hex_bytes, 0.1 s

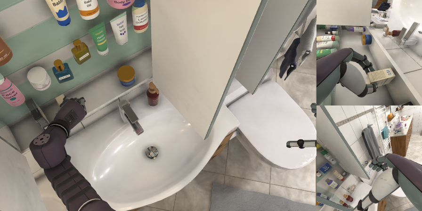R 372 783 294, -65 57 50, 64 7 76, 114, tips 15 -24 137, 21 109 141, 4 109 141, -13 110 136, -28 111 118. L -307 1021 446, -45 66 60, -80 0 -61, 25, tips 14 -20 140, 24 -60 140, 6 -61 141, -9 -36 58, -23 -36 52. Camera 1097, 0 91 41, 100 0 0

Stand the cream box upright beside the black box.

80080080080080080000080080080080080080080080080080080080080080080080C85C811800800800E8D800800800800800800800800800800800800800800800
